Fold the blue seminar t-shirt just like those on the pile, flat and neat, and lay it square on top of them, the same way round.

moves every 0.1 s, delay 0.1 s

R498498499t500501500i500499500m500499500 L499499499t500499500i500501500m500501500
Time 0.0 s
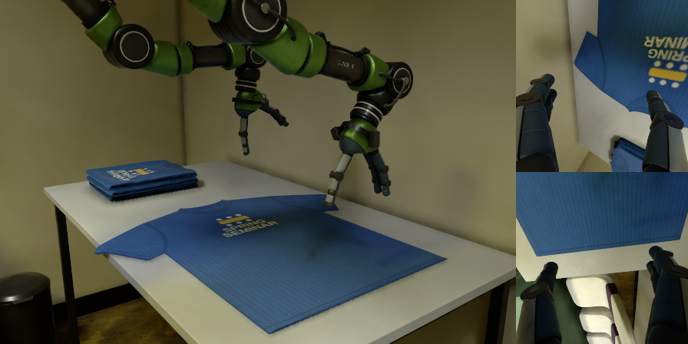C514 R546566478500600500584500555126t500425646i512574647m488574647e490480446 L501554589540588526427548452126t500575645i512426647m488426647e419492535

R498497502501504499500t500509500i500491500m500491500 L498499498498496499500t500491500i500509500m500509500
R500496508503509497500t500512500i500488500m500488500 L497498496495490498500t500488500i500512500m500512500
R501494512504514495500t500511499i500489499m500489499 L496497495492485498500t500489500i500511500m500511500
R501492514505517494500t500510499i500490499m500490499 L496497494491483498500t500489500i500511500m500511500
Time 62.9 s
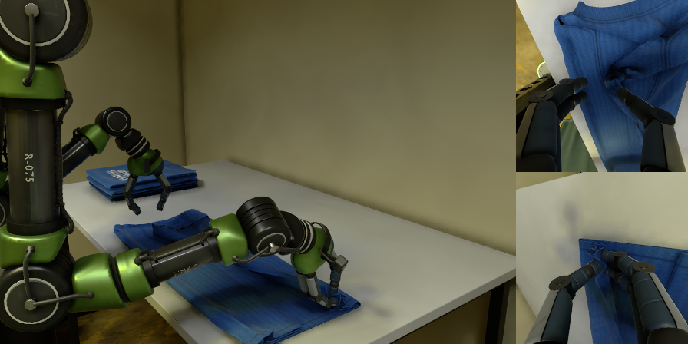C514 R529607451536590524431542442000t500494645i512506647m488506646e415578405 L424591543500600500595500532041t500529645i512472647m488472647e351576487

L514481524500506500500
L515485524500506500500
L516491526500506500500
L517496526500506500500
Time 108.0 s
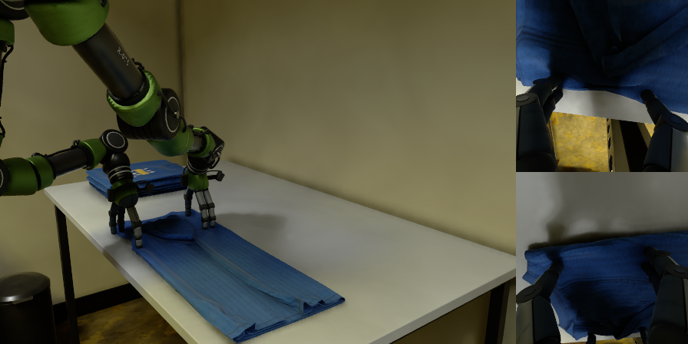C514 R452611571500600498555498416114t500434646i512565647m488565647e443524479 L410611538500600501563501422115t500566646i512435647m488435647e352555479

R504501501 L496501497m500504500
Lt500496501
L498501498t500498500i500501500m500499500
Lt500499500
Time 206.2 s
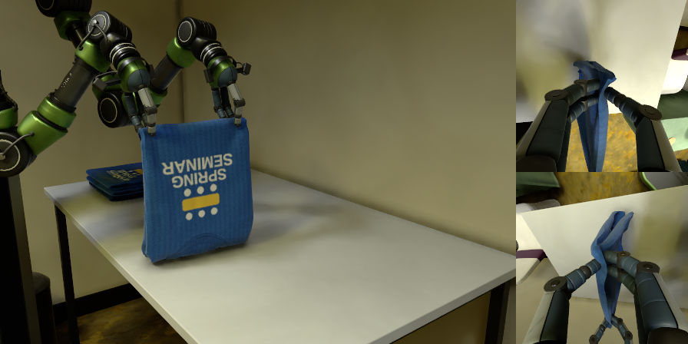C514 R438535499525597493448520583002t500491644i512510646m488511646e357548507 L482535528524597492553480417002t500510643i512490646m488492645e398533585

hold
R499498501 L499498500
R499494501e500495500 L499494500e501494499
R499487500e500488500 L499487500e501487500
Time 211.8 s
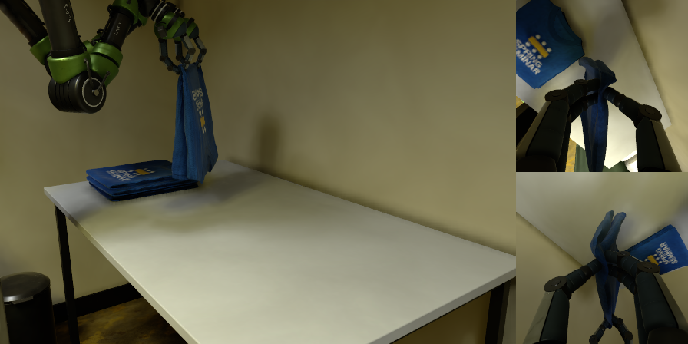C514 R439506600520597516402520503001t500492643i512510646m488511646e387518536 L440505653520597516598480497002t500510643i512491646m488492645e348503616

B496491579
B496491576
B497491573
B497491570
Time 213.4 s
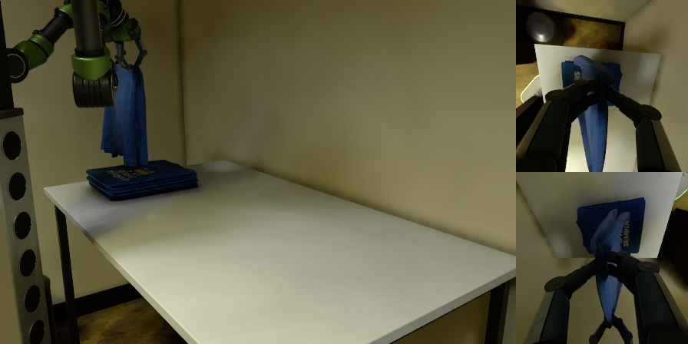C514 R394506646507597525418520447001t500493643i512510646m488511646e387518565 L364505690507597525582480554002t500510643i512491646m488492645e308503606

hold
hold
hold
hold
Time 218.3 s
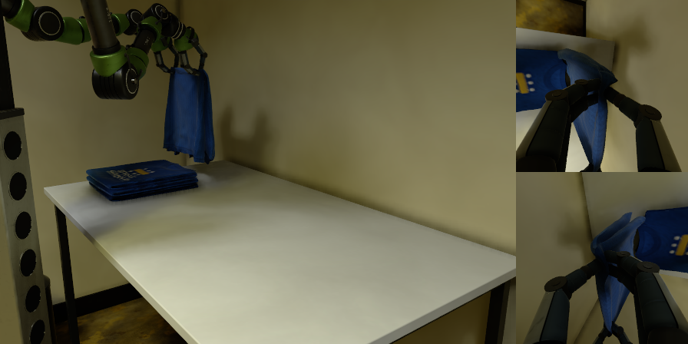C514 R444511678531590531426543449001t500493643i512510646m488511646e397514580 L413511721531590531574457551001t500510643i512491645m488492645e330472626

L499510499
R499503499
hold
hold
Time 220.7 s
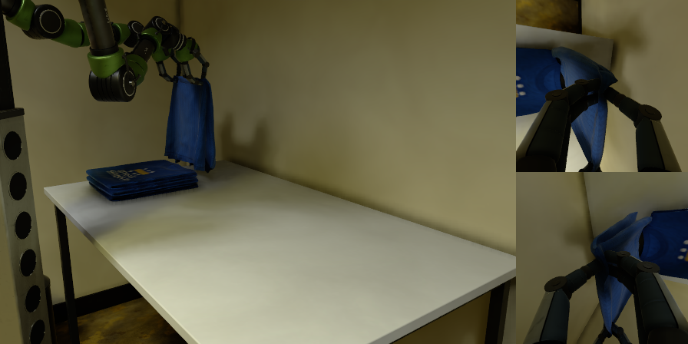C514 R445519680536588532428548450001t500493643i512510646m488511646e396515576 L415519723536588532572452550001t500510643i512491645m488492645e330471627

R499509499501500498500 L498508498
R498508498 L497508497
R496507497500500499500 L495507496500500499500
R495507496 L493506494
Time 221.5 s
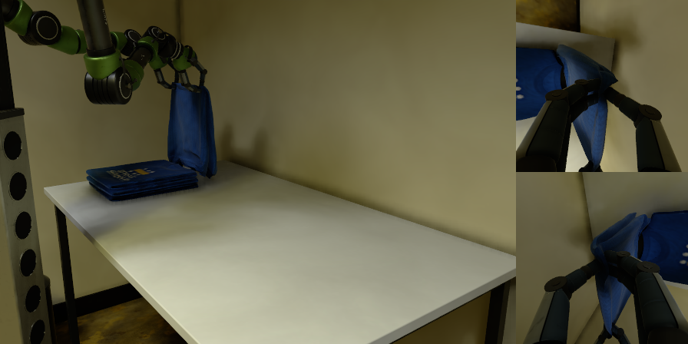C514 R443525678538587533429550451001t500493643i512510646m488511646e395516572 L413525721538587533571450550001t500510643i512492645m488492645e328476625

R486501490 L486501489
R485502489 L485501489
R485502488 L484502488500501500500
R485502488 L484502488
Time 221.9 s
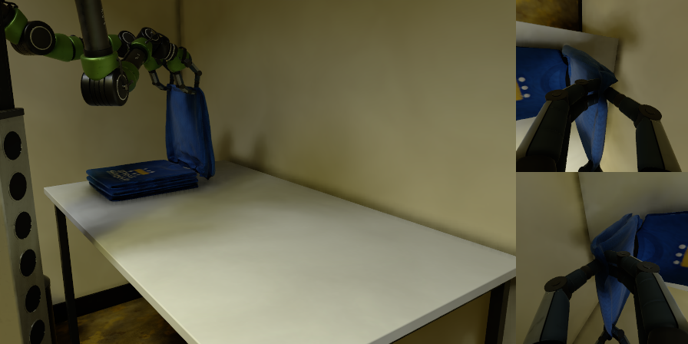C514 R439526675539587532429550451001t500493643i512510646m488511646e393517569 L408526718538586532571450550001t500510643i512492645m488492645e324483621

R484502488 L484502488
R483503488 L484503488499500499500
R483504488499500499500 L483503487
R483504487 L482504487
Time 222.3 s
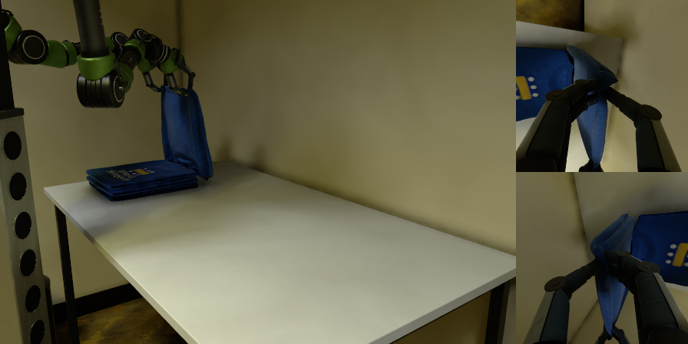C514 R433527671539587532429550451001t500493643i512510646m488511646e392518564 L403528714539587532571450549001t500510643i512492645m488492645e320490617

R483504487 L482504486
R483505487 L482505487
R482507487 L483506487
R483507487 L483507487
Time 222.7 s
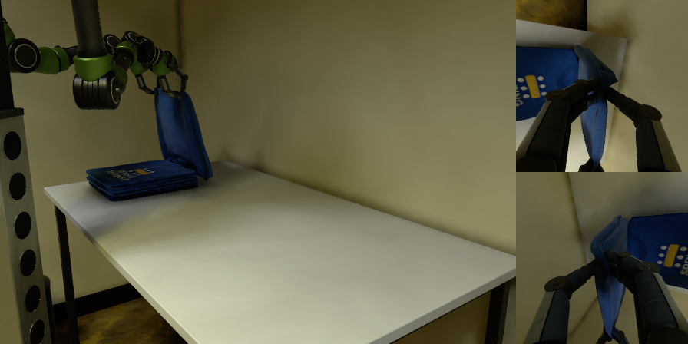C514 R427530667539587531429550450001t500493643i512510646m488511646e391519560 L397530710539587531571450549001t500510643i512492645m488492645e315496612

R482508487 L482508487500500499500
R483509487500500499500 L482509487
R482510486 L482510487
R482511486 L482511486500500499500
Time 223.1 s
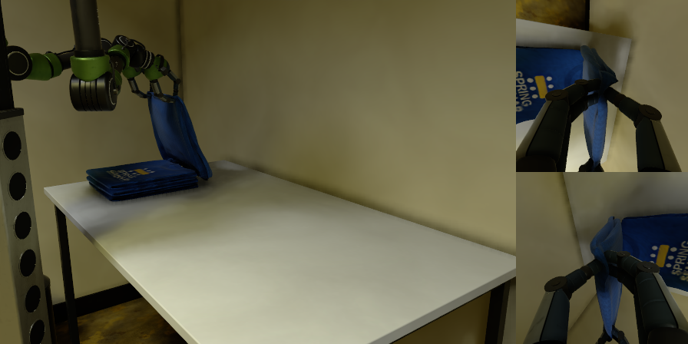C514 R421533663540586531429550450001t500493643i512510646m488511646e390519555 L391533706540586531571449549001t500510643i512492645m488492645e310502607

R482512486500500499500 L482512486
R483512487 L483511487500500499500
R488509491 L488508491
L493504495
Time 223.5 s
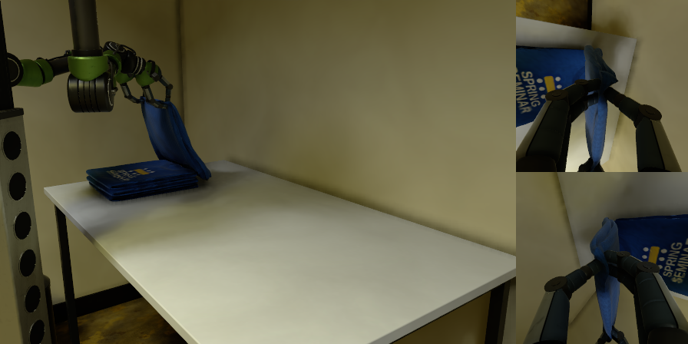C514 R415537659541586531430551450001t500493643i512510646m488511646e390519549 L385537701541586531570449549001t500510643i512492645m488492645e306506602

R498501498
hold
hold
hold
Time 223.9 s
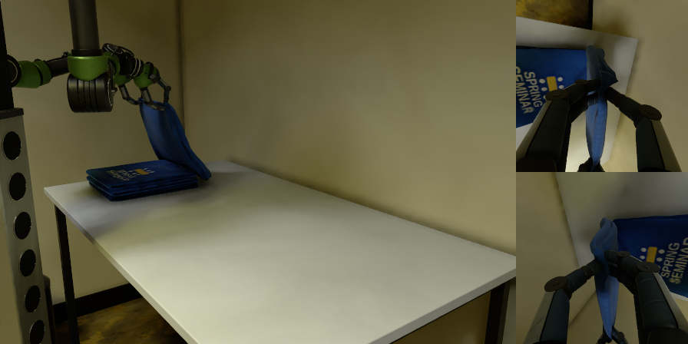C514 R415538658541586531430551450001t500493643i512510646m488511646e391519548 L384538701541586531570449549001t500510643i512492645m488492645e305507601

hold
hold
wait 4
R493502495501500499500 L493502495500500499500
R488506490 L488506490
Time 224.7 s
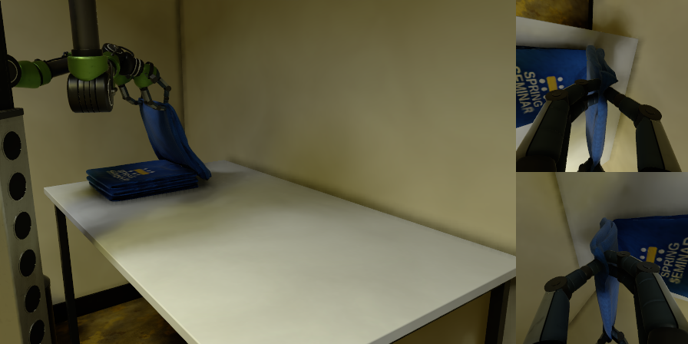C514 R415538658541586531430551450001t500493643i512510646m488511646e391519548 L384538701541586531570449549001t500510643i512492645m488492645e305507601

R483509487 L483509487501500499500
R483510486500500499500 L482509487501500499500
R483511487500500499500 L482510487
R483511488 L483511488500500499500
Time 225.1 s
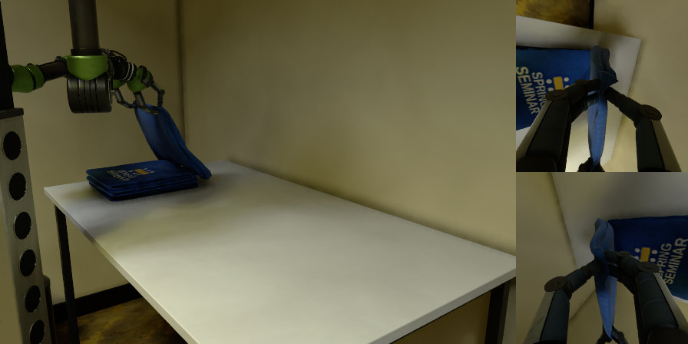C514 R409542654542585532430552451001t500493643i512510646m488511646e391519545 L379541697542585532570448549001t500510643i512492645m488492645e301510596

R484512488500500499500 L484512488500500499500
R484512488501501498500 L484513488501500498500
R484513488 L484513488
R484513487 L484513488
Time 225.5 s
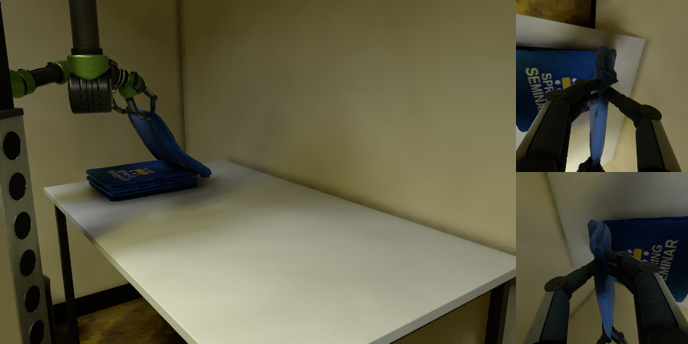C514 R404546650543584532431554451001t500493643i512510646m488511646e393519542 L373546693543584532569446549001t500510643i512492645m488492645e297513591

R485513487500500499500 L484513488500500499500
R485514488500500498500 L485514488501501498500
R485516489 L485516488
R485516489501500498500 L485516489501500498500
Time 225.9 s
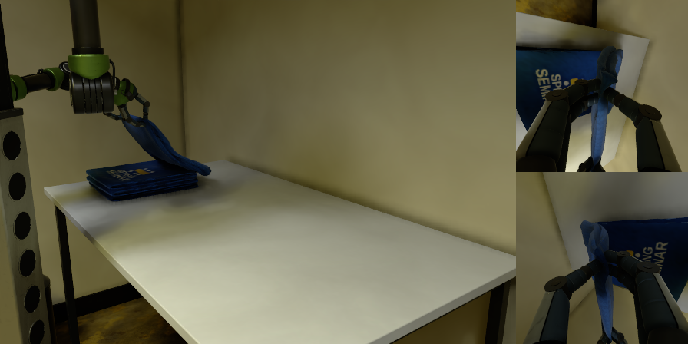C514 R398551646545583532432555452001t500493643i512510646m488511646e394519540 L368551689545583533568445548001t500510643i512492645m488492645e293515586

R486517489 L485516489501500498500
R486517489501500498500 L485517489501500498500
R486518489501500498500 L486518489501500498500
R486518489501500498500 L486518489501500498500
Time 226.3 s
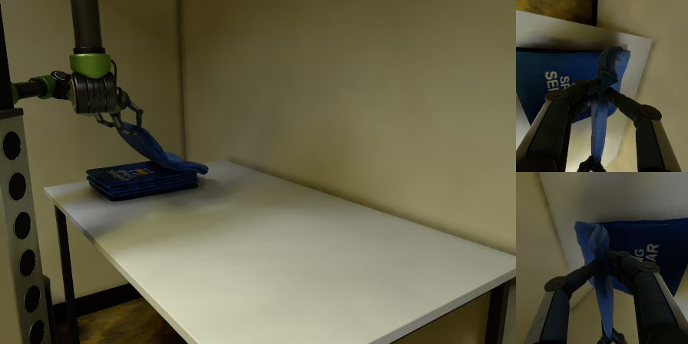C514 R393557643547582533433557453001t500493643i512510646m488511646e395519540 L363557686546582533567443547001t500510643i512492645m488492645e290517581

R487518489501500498500 L487518489501500498500
R487518489501500498500 L487518490501500497500
R487519490502500498500 L487519490502500497500
R488519490502500498500 L487519491
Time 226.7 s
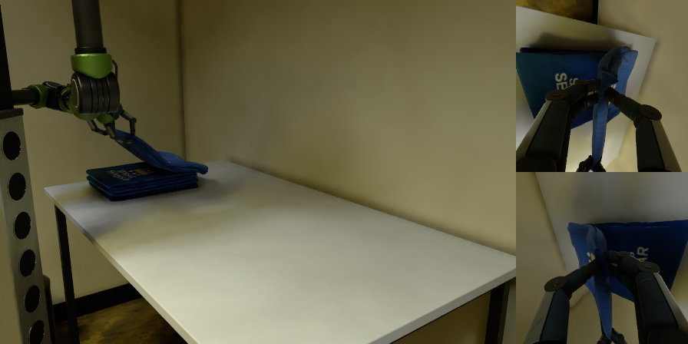C514 R388564640549580534435560453001t500493643i512510646m488511646e396519540 L358564682549580534565440546001t500510643i512492645m488492645e287518576

R488519490502500498500 L488520490502500498500
R489518491501500498500 L489518491502500498500
R492513494 L492512493
hold
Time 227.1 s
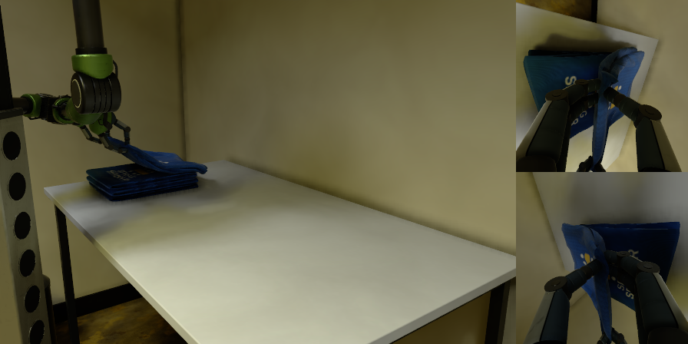C514 R384571637551578536436562455001t500493643i512510646m488511646e396519542 L354571680551578536564438545001t500510643i512492645m488492645e285518573

L499501498
hold
hold
hold
R500499498501500499500
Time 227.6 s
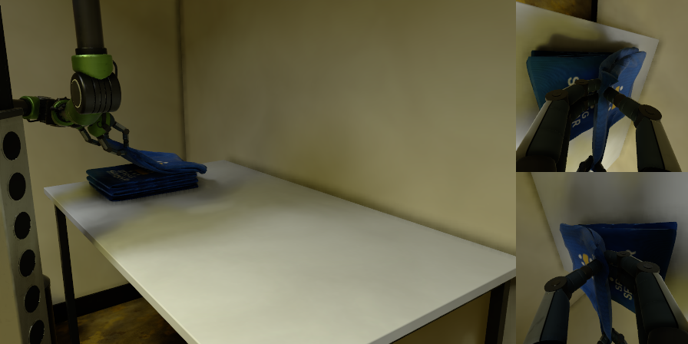C514 R384572636551578536436562455001t500493643i512510646m488511646e396519542 L353572679551578536564437545001t500510643i512492645m488492645e285518572

L500499500
L501499500
hold
hold
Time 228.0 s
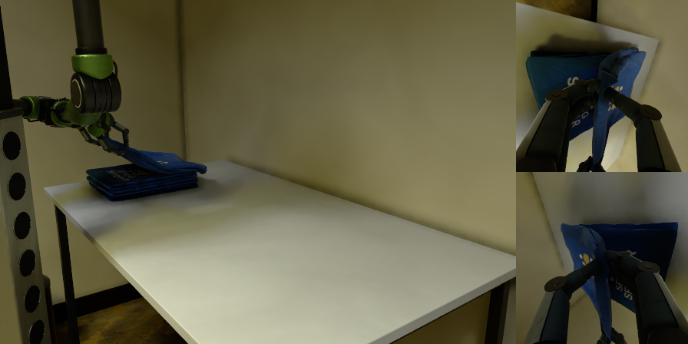C514 R384572636552577537437563455001t500493643i512510646m488511646e396519542 L354572679551578536564437545001t500510643i512492645m488492645e285518572

hold
hold
L500500499500500499500
hold
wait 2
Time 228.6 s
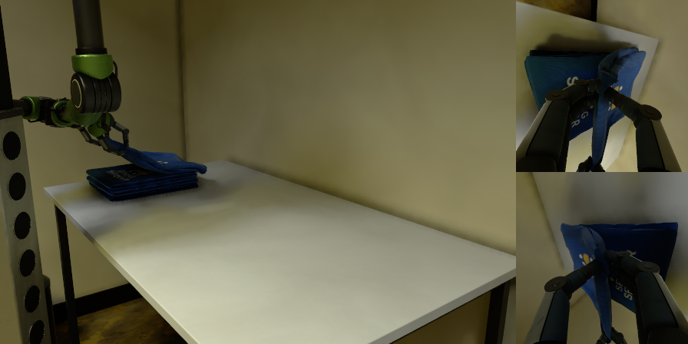C514 R384572636552577537437563455001t500493643i512510646m488511646e396519542 L354573679552578536563437545001t500510643i512492645m488492645e285518573

hold
hold
hold
hold
hold
hold
L499499499
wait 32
R496501497 L496501496
R493503494 L493502493
R490505492501500499500 L490504492501500499500
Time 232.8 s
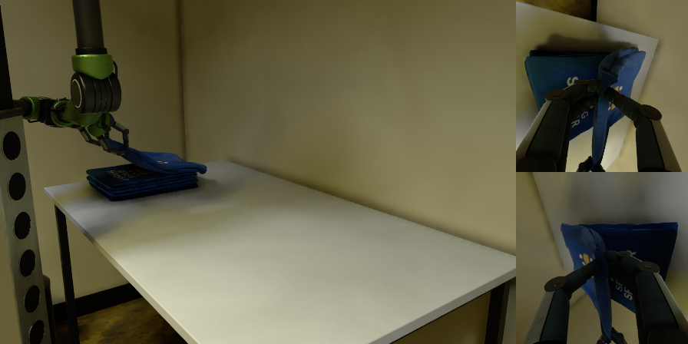C514 R384572636552577537437563455001t500493643i512510646m488511646e396519542 L354573679552578536563437545001t500510643i512492645m488492645e285518572

R490506491 L490505492
R490506491 L489507492501500499500
R490507492501500499500 L490507492501500499500
R491508493 L491508492
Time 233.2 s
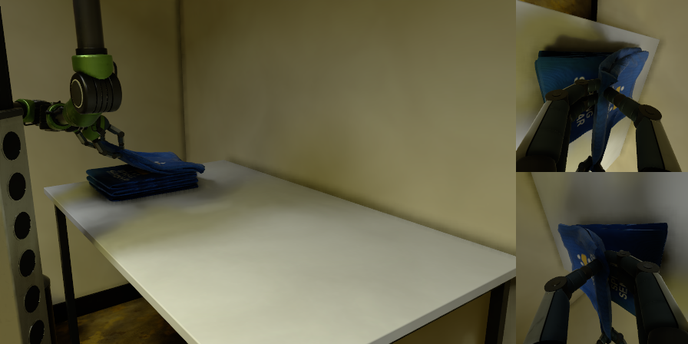C514 R380574634552577537437564456001t500493643i512510646m488511646e396519543 L350575677552577537563436544001t500510643i512492645m488492645e284519570

R491508493 L491508493501499499500
R491508493500500499500 L491509493
R492509493 L491509493501500499500
R492510493501500499500 L492510493501500499500
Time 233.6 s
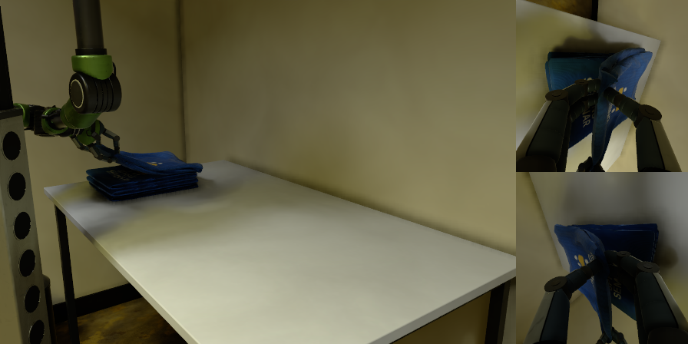C514 R377577631553576538438565456001t500493643i512510646m488511646e395519545 L347578674553576538562435544001t500510643i512492645m488492645e283519567

R493512493501500499500 L492511493501500498500
R492513494501500499500 L493513494
R493513494501500499500 L493513494501500499500
R493514494 L493514494501500499500
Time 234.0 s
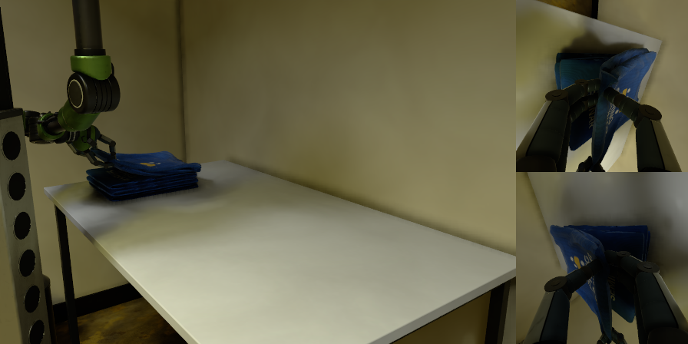C514 R374582629554575539439567457001t500493643i512510646m488511646e393519547 L344582672554575539561433543001t500510643i512492645m488492645e282519566

R494514494501500499500 L493514495501500499500
R494514495 L494514495501500499500
R495513496501500499500 L495513496501500499500
R496513496 L496513496501500499500
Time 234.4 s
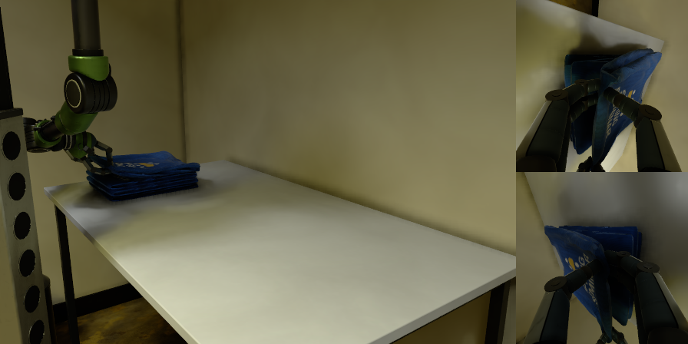C514 R372587628555573540440568457001t500493643i512510646m488511646e390519549 L342587671555573539560432543001t500510643i512492645m488492645e282519566

R497513496500500499500 L497512497501500499500
R497513497500500499500 L497513497
R498512497 L498512497500500499500
R499508497501500499500
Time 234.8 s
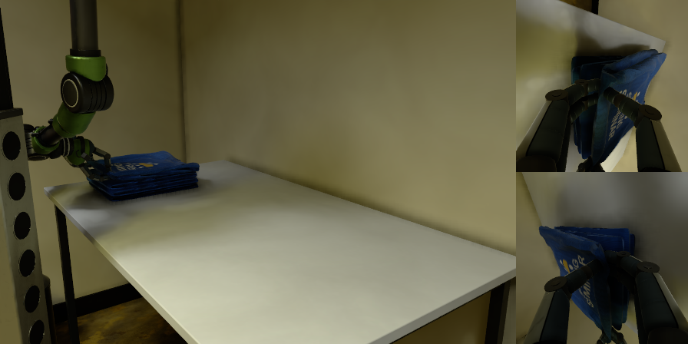C514 R370592627556573540441569458001t500493643i512510646m488511646e387519552 L340592670556572540559431542001t500510643i512492645m488492645e282519568

L499503498
hold
hold
hold
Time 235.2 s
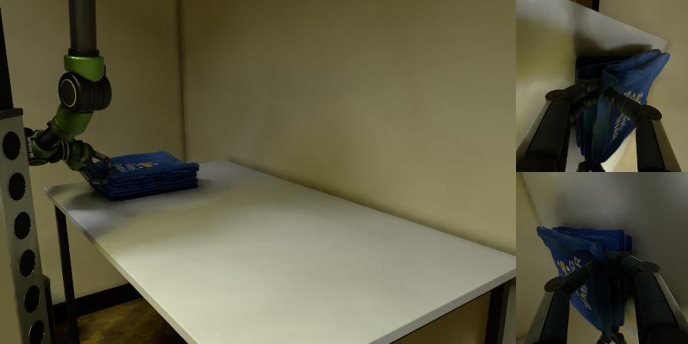C514 R370594627557572541442570458001t500493643i512510646m488511646e386519553 L340594670557572540559431542001t500510643i512492645m488492645e282519569

hold
hold
R500500499
R501501499
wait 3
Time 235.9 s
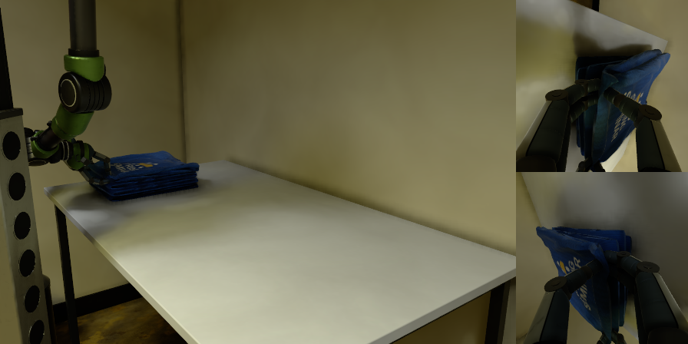C514 R370594627557572541442570458001t500493643i512510646m488511646e386519553 L340594670557572540559431542001t500510643i512492645m488492645e282519569

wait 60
L500499499501500500500m500518491
Rt500515492i500486493m500485493 Lt500484491i500512494m500512494
Rt500498499i500501498m500500498 Lt500500499i500497499m500497499
Rt500482502i500514500m500513500 Lt500515502i500484501m500484501
Rt500479503i500516501m500516501 Lt500518502i500482501m500481501
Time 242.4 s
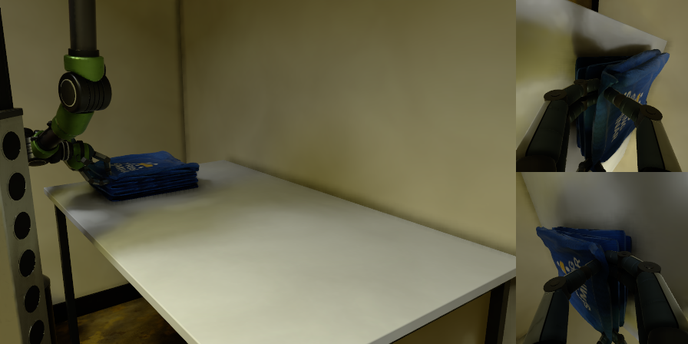C514 R370594627557572541442570458005t500490642i512512646m488512646e386519553 L340594670557572540559430541005t500511643i512489645m488490645e282519569

Rt500480503i500515501m500516501 Lt500518502i500484501m500483501
Rt500492501i500507500m500508500 Lt500508501i500493501m500491501
Ri500503500m500505500 Lt500502500m500497500
Rt500501500m500503500 L501500500t500499500
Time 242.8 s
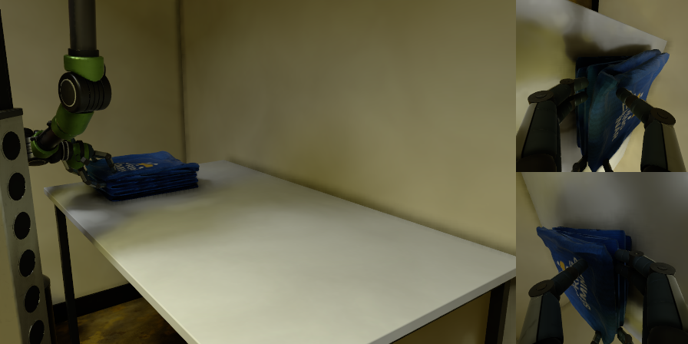C514 R370594627557572541442570458039t500470646i512527646m488527646e386519553 L340594669557572540559430541040t500529645i512472647m488472647e282519569

Rt500501500m500500501 Lm500501500
R499499499t500501500m500499500 L500499499
hold
L499499498
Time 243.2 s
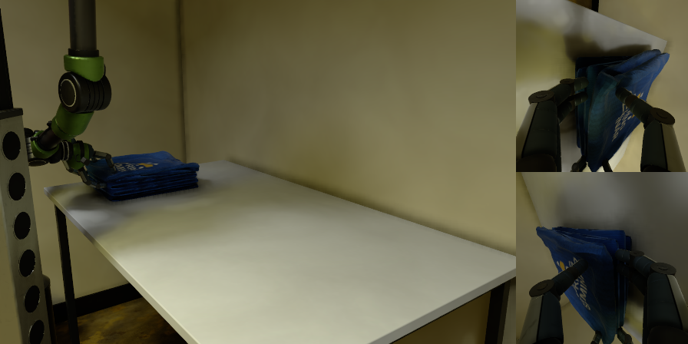C514 R370594627557572541442570458039t500471645i512527646m488528647e386519553 L340594670557572540559430541039t500528645i512472647m488472646e283519569

R499500498
L499500498
R498499498 L499499498
R498499498 L498499498
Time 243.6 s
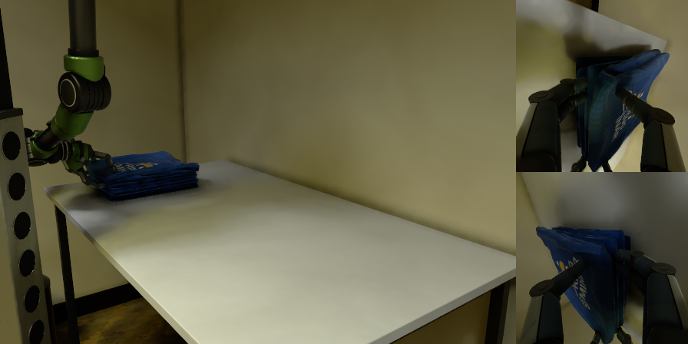C514 R370594626557572541442570458038t500472645i512527646m488527646e385519553 L340594669557572540559430541039t500528645i512472647m488473646e282519569

R498499498 L498499498
R498499498 L498499497
R497499497 L497499496
R496499495 L495499495
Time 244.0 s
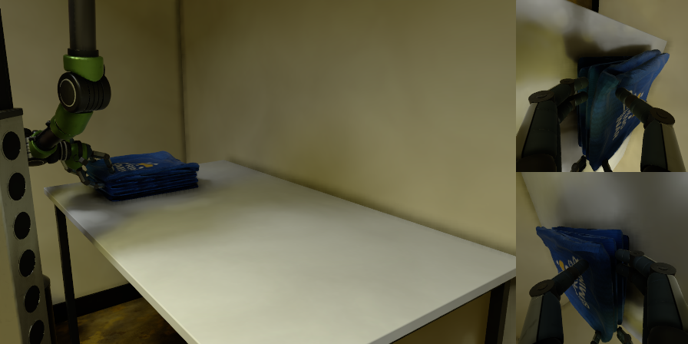C514 R369594626557572541442570458038t500472645i512527646m488527646e385519553 L339594669557572540559430541039t500528645i512472647m488473646e282519568

R494499493499500501500 L493499494499500501500
R492499492 L492498492
R490498492 L491498492499500501500
R489498492499500501500 L490498491
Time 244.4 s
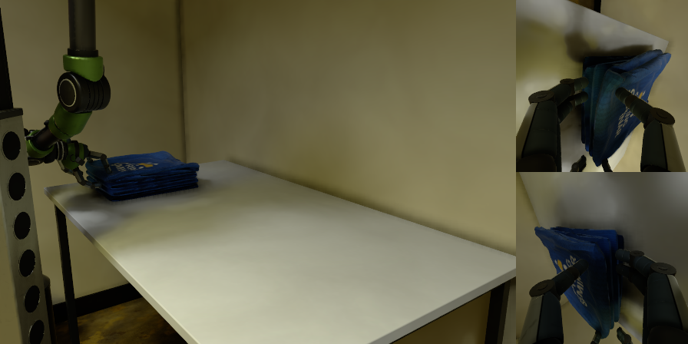C514 R367594624556573540441569458038t500472645i512527646m488527646e385519553 L336594667556573540559431542039t500528645i512472647m488473646e282519566

R490497492499501502500 L490497492499500501500
R491497493499501502500 L491497492499500502500
R493495493498500502500 L492495494499500503500
R493493494498500503500 L493493494498500503500
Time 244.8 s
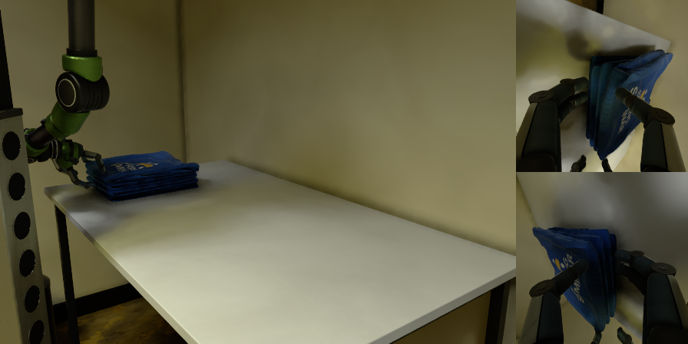C514 R363593621555574539440567457038t500472645i512527646m488527646e384519553 L333593664555574539560433543039t500528645i512472647m488473646e281519562

R494490494497500504500 L494490495497500504500
R495488495497500505500 L495487495496500505500
R497486496496500505500 L497485496496500505500
R498484498496500505500 L498484497496500505500
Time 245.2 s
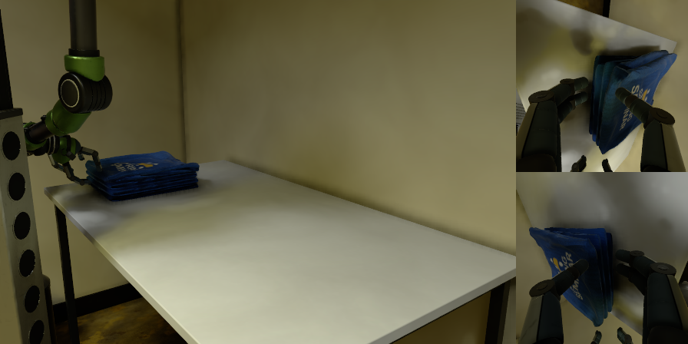C514 R361590620551578536436562455038t500472645i512527646m488527646e387519551 L330590663551578536564438545039t500528645i512472647m488473646e280519558

R500484499496500505500 L500484499496500505500
R501484500496500506500 L501484500496500506500
R503483501496500506500 L503483501496500506500
R505482502496500506500 L504481502496500506500
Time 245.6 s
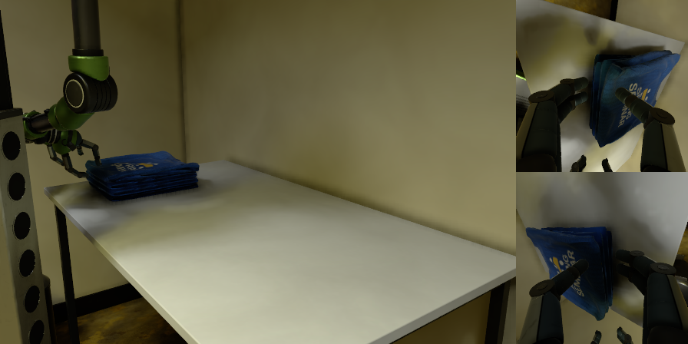C514 R360584620545583532432555452038t500472645i512527646m488527646e391519549 L330584663545583532568444548039t500528645i512472647m488473646e280519556

R506481503497500505500 L506480503496500506500
R508481504497500505500 L507480504496500505500
R506485503497500504500 L506485503497500504500
hold
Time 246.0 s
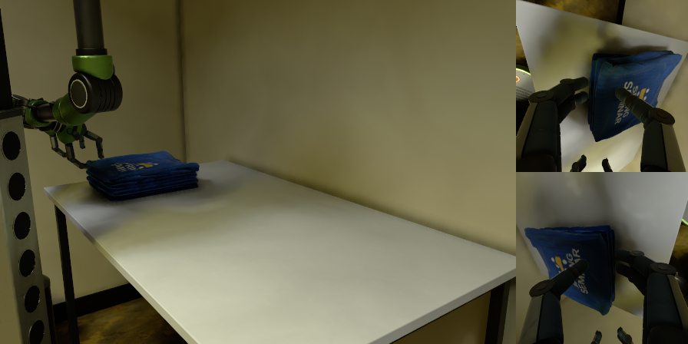C514 R362578621539588528429548449038t500472645i512527646m488527646e395519546 L332578664539588528571452551039t500528645i512472647m488473646e280519557

L501497500500500501500
hold
hold
R508500504498500504500t500497500i500503500m500503500 L508500506497500503500t500503500i500497500m500497500
R517499510495500507500t500489500i500511500m500511500 L517500512494499507500t500511500i500489500m500489500
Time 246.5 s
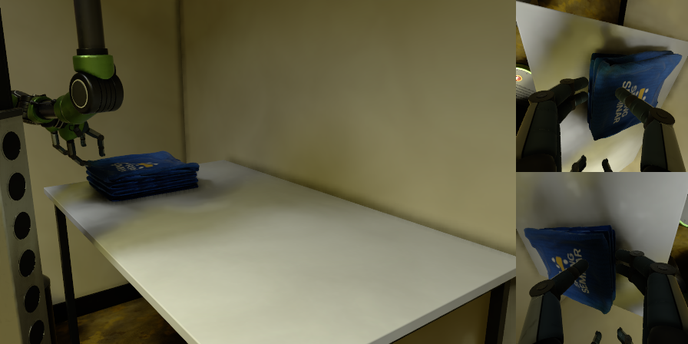C514 R363576621538588527428547449038t500472645i512527646m488527646e396519545 L332576664538588527572453551039t500528645i512472647m488473646e280519557

R523499514494500510500t500481500i500519500m500519500 L523499518493499509500t500519500i500481500m500481500
R524500514493500510500t500483500i500517500m500517500 L524499518492498510500t500517500i500483500m500483500
R524501513493501510500m500511500 L522499517493498510500m500489500
R522500513494501509500i500505500 L521499515493498509500
